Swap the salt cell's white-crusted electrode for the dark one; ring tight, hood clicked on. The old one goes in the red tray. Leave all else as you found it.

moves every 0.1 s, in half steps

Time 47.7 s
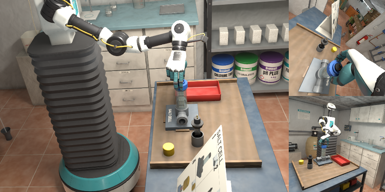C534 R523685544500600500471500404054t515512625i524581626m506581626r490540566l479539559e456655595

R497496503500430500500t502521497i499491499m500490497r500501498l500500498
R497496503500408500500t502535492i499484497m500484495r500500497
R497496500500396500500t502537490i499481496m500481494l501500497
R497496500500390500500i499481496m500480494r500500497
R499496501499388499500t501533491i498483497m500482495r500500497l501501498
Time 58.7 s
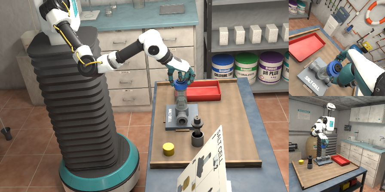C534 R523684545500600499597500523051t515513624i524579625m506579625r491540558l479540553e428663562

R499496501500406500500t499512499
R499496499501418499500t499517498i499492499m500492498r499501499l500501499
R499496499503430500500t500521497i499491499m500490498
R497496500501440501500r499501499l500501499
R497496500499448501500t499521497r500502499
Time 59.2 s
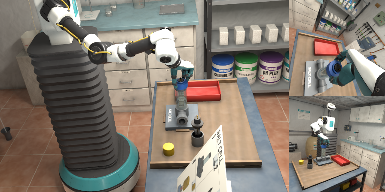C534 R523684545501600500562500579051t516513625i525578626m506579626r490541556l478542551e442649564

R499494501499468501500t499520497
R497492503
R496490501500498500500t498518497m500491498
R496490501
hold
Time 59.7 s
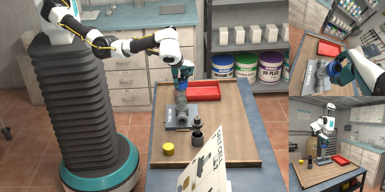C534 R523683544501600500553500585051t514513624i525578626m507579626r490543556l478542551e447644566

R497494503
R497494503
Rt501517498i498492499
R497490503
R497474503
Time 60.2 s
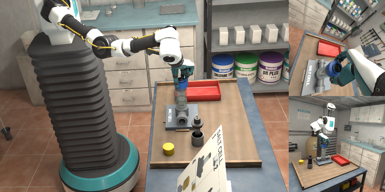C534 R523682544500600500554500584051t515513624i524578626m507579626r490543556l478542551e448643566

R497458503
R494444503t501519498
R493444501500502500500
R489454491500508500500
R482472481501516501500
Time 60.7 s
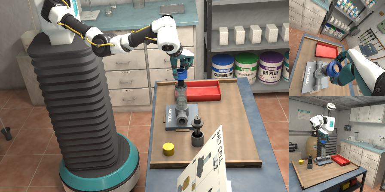C534 R522670543500600500557500582051t515513625i524578626m506579626r490543556l478542551e447640564

R474488467500526500500
R468494456500534500500
R464498451500536500500
R465500450500538500500
R468506453500538500500
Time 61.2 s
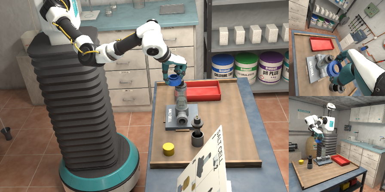C534 R515670530500600500579500561051t515513625i524578626m506579626r490543556l478542551e434646554

R471510459501538499500
R475514466500538500500
R479518473500536500500
R483522480499536499500
R485526481499538499500
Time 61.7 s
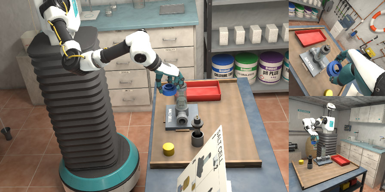C534 R509676522500600500595500530051t515513625i524578626m506579626r490543556l478542551e418648545

R486528486500538500500
R487532487500538500500
R490534490499536499500
R490536490500536500500
R492534489500538500500
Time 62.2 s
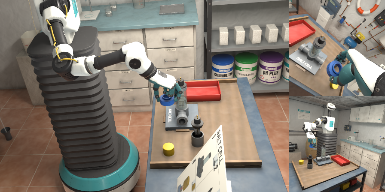C534 R507686518500600500600500497051t515513625i524578626m506579626r490543556l478542551e408651543

R492536489500538500500
R490536490499538499500
R490536490499536499500
R490536490500536500500
R492536491500538500500t502518497
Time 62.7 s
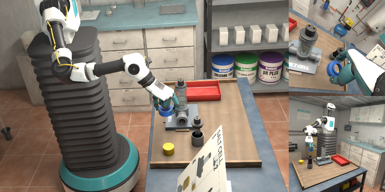C534 R505696515501600500593500463051t515513625i524578626m506579626r490543556l478542551e405657545

R493534493500538500500
R494540494500534500500
R494554494499524501500
R494568494499512501500
R496576499
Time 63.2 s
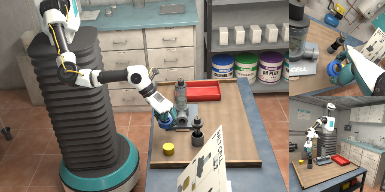C534 R503711512500600500583500444051t515513624i524578626m506579626r490543556l478542551e407666553

R499578501499502499500
R499566501
R499548501
R499530501
R499520504
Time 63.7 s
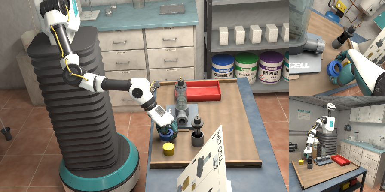C534 R503726512500600500582500443051t515513624i524578626m506579626r490543556l478542551e409672560

R500512503
R499508501t500519497i499491498
hold
hold
hold
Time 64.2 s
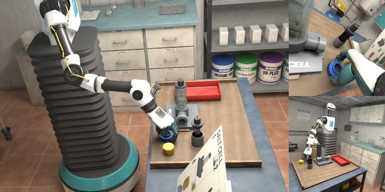C534 R504728512500600500582499443051t515513624i524578625m506579626r490543556l478542551e410673561

Rt501521497i498490499m500490498
hold
R499494501
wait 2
Rt501519498i499491499
Rt500509499i499495499m500495499
Rt500499500i500501500m500501500
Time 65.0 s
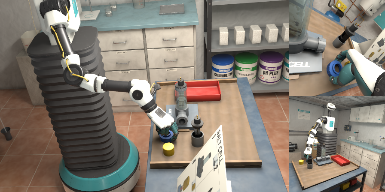C534 R504728512500600500582499443051t515513625i524578625m506579626r490543556l478542551e410673561

Rt500498500i500503500m500503500
Rt500496500i500505500m500505500
Rt500493500i500508500m500508500r500499502l500499502
Rt500495500r500499504l500499503
Ri500504500m500503500r500497505l501498506
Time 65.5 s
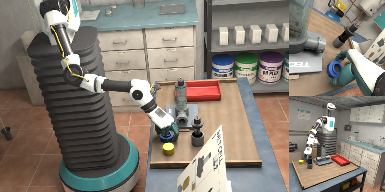C534 R504728512500600500582499443066t515506625i524587625m506587626r490542558l478541552e410673561

Rt501500500r500499506l500499504
Rt500501500l500500502
Rr500501503l500500502
R497482503r500500502
R497464503r500500502
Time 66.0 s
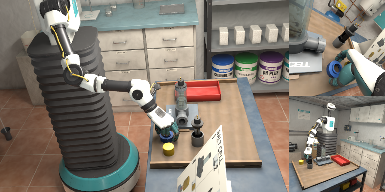C534 R503727512500600500582499443066t515506625i524588625m506588626r490541564l478540557e410673560

R499446501l500500502
R500436503r500499501
R499440501
R497458503l501499501
R499476504
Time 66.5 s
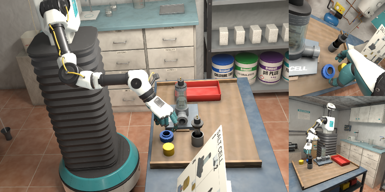C534 R503714512501600499582499443066t515506625i524588625m506588626r490540566l478539559e407668555

hold
hold
R499496501
hold
Rt500499500i499501500m500498499
Rt500495501i497506501m499485494
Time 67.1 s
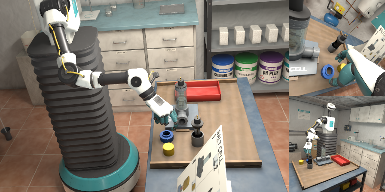C534 R503713512500600500582499443066t515506625i523588625m506586625r490540566l479539560e407668554

Rt500488500i494512500m499466479
Rt501485499i494515499m500462461
Rt500487498i494511498m501473458
Rm501489471
Rt500497499
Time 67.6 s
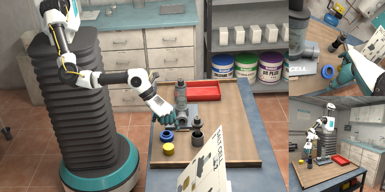C534 R503713512500600500582499443071t515488623i515605624m506544577r490540566l479539560e407668554

Rm500500495
Rt500501500i500499500m500500498
R499488501501504499500t500512501i500488501
R499476501503508494500t500516501i500488501
R496462501506514489500t500515501i500490500
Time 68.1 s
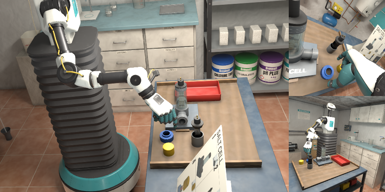C534 R504710512503600501580498440052t515501624i515592626m506544574r490540566l479539560e406667553

R496448501509522486500t500513500i500491499
R496438501512526483500t500514500i500489500
R496432501512528480500t500506500i500489500
R497434506512528480500t500504500i500495500
R498436513512530480500t500503500i500496500
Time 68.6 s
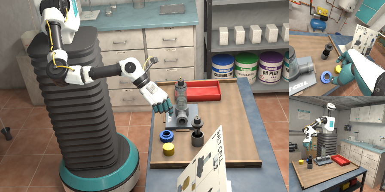C534 R503694513521597508562493422033t515513624i515579625m506544574r490540566l479539560e398658545

R500440520512530480500t500503500
R504444527513530479500t500498500i500499500
R508446540513530479500t500506499i500491499m500500499r500500499l500500499
R512450555512530480500t500501500i500498500m500500501r500501500
R518456567512530480500t500509499i500492499m500500499r500501499
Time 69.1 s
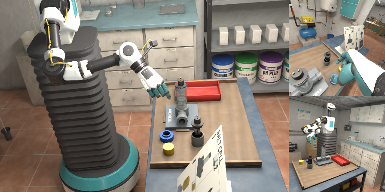C534 R506680523542590509536493407026t515518624i515573625m506543574r490540566l479539559e396655543

R520460575512530480500t500499500i500504500m500500501r500500501l500500501
R522464577512528480500
R522466577512528480500
R522476565512526483500
R521490550507520487500
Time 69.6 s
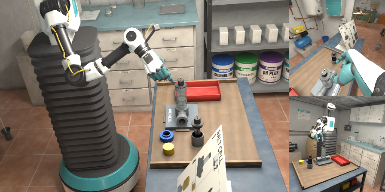C534 R512672540558581506511499401028t515517624i515577625m506543575r490540566l479539560e411675563

R522506531504512493500
R527518522
R528528512
R527532507
R523530506
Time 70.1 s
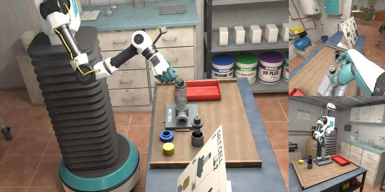C534 R520679544560580505508500400028t515517624i515577625m506543575r490540566l479539560e418680576

R518522504
R511512503
R503504503
hold
hold
